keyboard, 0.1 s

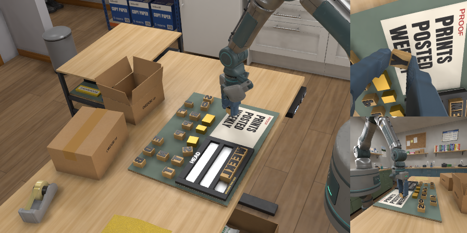R 130 928 1175, -1 100 0, 50 1 -87, 35. Base. Camera 982, -6 62 78, 99 10 0

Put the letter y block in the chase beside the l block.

> a3 r3 s16 q1 x10
